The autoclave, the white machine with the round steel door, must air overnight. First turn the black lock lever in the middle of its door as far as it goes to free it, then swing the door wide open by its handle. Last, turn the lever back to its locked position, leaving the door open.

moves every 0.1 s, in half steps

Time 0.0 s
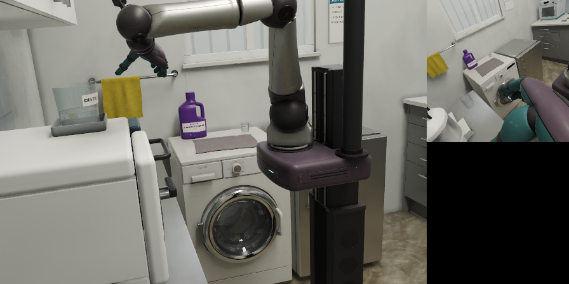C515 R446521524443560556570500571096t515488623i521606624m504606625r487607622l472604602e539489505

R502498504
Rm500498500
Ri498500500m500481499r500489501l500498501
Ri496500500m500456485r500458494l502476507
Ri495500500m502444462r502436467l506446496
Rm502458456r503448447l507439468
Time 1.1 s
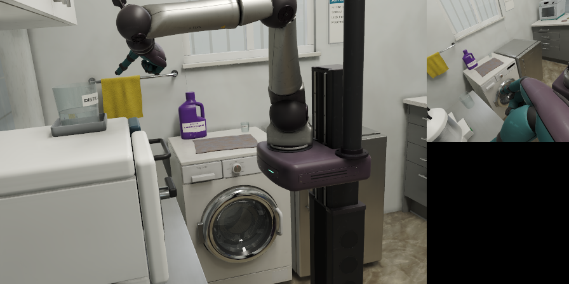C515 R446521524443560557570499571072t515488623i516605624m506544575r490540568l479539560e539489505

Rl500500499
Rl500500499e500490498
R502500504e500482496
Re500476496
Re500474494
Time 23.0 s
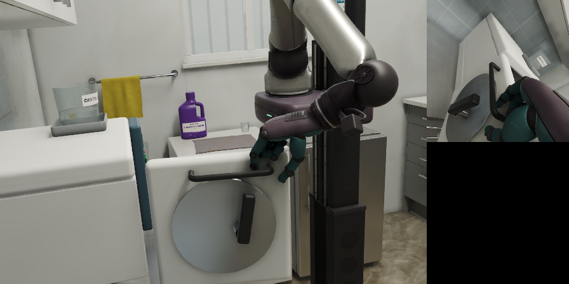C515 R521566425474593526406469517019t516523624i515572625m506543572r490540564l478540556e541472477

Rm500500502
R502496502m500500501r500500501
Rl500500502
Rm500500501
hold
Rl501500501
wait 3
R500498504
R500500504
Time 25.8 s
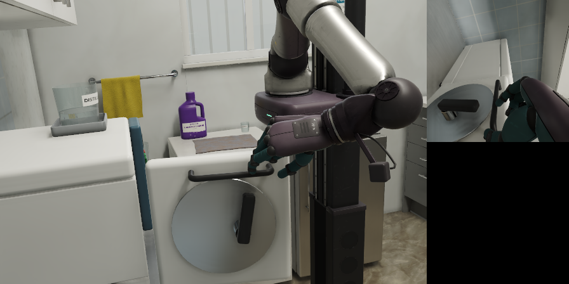C515 R520563418464569563407473477027t515518624i515576625m506543574r490540566l479539560e545486469

R489530489542480499500t500498500
R489534491542480499500
R486536493540480499500
R484538497540480499500
R482538499540480499500
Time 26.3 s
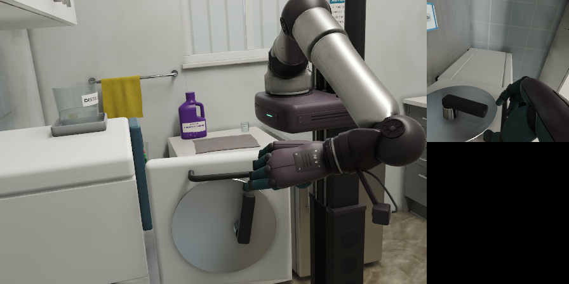C515 R516570416455548575411484457028t515517624i515577625m506543574r490540566l479539560e547497464

R482540505538482499500
R479538510534484499500
R477536518524486500500
R476532526516490499500t500507500i500494500
R478524528t500513500i500488500
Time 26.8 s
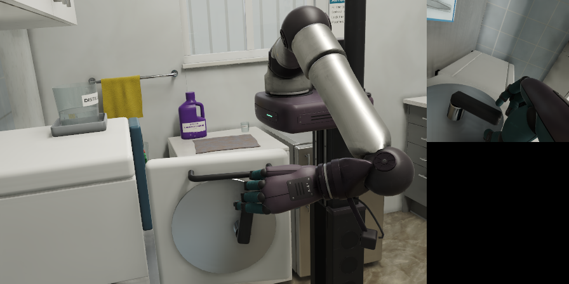C515 R511577419447533578416494446024t515520624i515574625m506543574r490540566l479539560e547503462

R482516527i500488500e494498500
Rt500511500i501488500
R495502510t500500499i500499500
Rt500503499i500497499m500500499r500500499l500500499
Rt501508497i501493497m500500497r500500497l500500497
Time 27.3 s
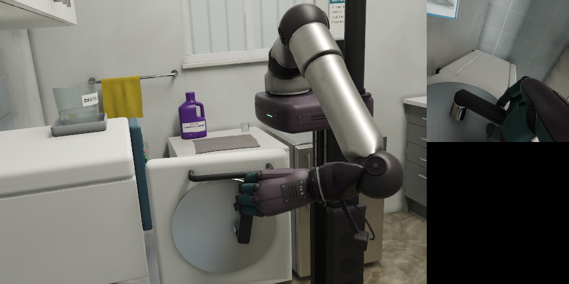C515 R509579421447532578416495446011t515528624i516563625m506544573r490540565l479539559e546502463

Rt501512496i501490496m500500497
Rm500500497r500500497l501500497
Rt501513497i501490497m500500497r500500497l501501498
Rt501508499i501494499m500500497l501501498
R508500503496498504500m500500497r500500497l500500498
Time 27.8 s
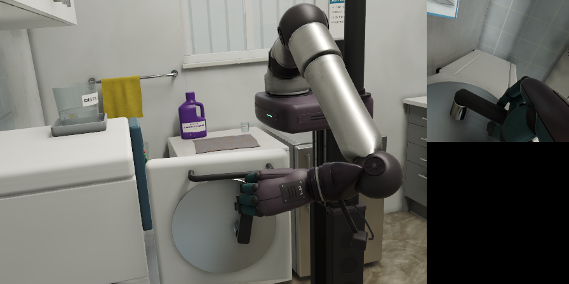C515 R509579421447532578416495446008t515530624i516562624m507544568r490540561l479540555e546502463

R518502503487496509500t501505499i501496499m500500497l500500498
R530506504479490516500t500504499i500497499m500500497r500500497l500500498
R540510505472486520500t501504499i501493498r499501498l500501498
R548516504470482522500i502488497m500501498
R552520504470478522500t501503499m500501498r499501499l500501499
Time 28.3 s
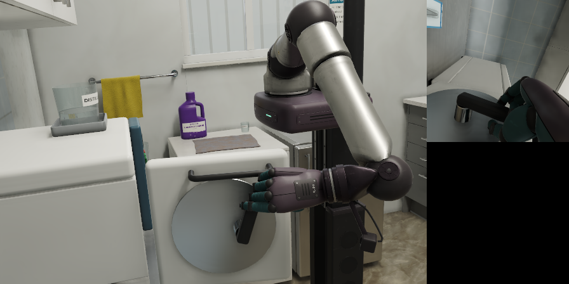C515 R514580421437537568423475442008t515533623i515567626m507545564r490541558l479541552e550501463

R550526504472474522500t501504499i503485496r500501499l500501499
R548534504472472522500t501505499i503484496
R544540505474470522500t500506498i503483495r500501499
R538546507476468522500r500501499l500500499
R532550506480466521500
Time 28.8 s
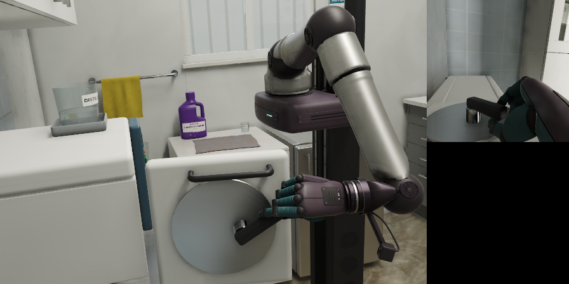C515 R521587421419536546442451435006t516535622i515566625m507545563r490542556l478542551e559505462

R525552508482464521500t500503499r500501499
R517554507487468517500
R512550507491474515500t500502500
R506544504495482510500
R502540504t501505499
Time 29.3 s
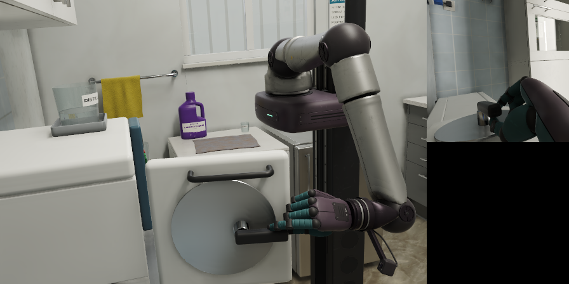C515 R524594421408527527462439431004t515538622i514569626m507545563r490543556l478542551e567514461

R498536504
R496530504
R496522506t500499500i503479496m500500501r500500501l500500501
R496514506t500489502i503487498m500499505r500499504l500500503
R498506506t499479503i502497499m500499506r500498509l500499505
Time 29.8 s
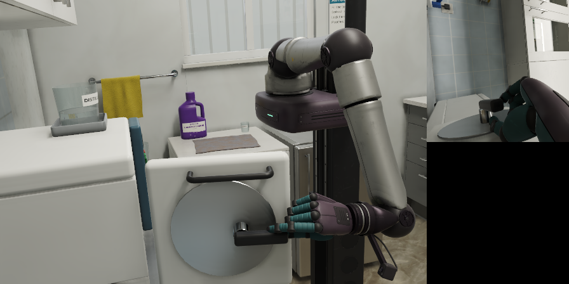C515 R524595421407527525463438431010t516536622i513577626m507544566r490542558l478542553e567516461

R498500506t500478503i502501499m500498508r500499506l501498504e504486502
R496496506i502499499m499499507l501499503
R498496506t498486501r500500502l500500502
Rt498489500i503497500l500500502
hold
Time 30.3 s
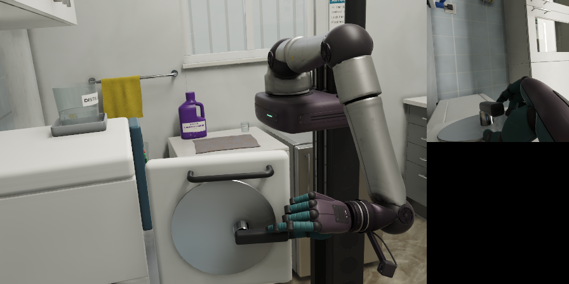C515 R524595421408528526462439430030t516516624i515578625m506543574r490541565l478540557e568514462

Rt498494500r500499501
Rr500499501l500500501
R502500504i501497500
R514496497t499503500i500496500l501499501
R531490488t500510499i501491499m500500498r500500498l501499499
R554482478t500516498i501486498m501500497r500500497l501500498
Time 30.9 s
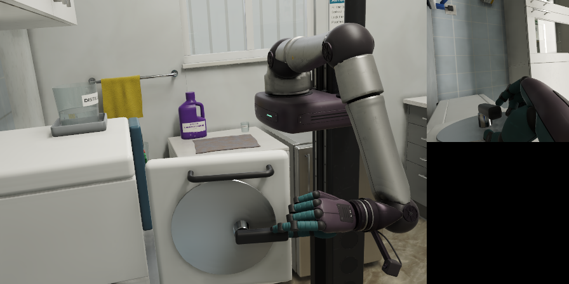C515 R527594419408528526462440430023t515520624i516574625m506543573r490540565l479539558e569514462

R568476473t500499500i500502500m500500501r500500501l500500501
R578474474i499507501r500500502
R580472478i499509501l500500502
R573476486l500500501
R561480493
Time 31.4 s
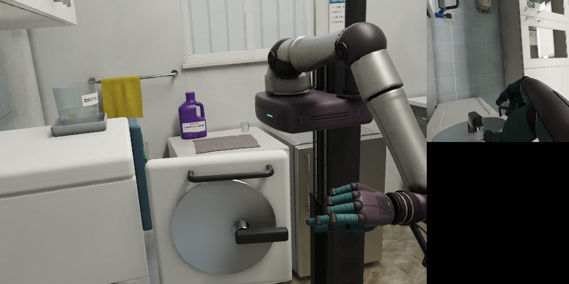C515 R542589414408528526462440430029t515516624i515578625m506543574r490540566l479539559e576514463

R538488497
hold
hold
R500498502
hold
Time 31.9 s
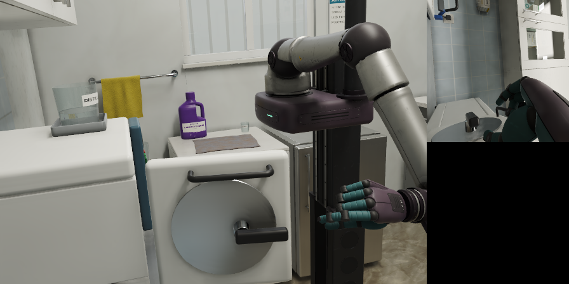C515 R546588414408528526462440429029t515516624i515578625m506543574r490540566l478539560e578514464

hold
hold
hold
hold
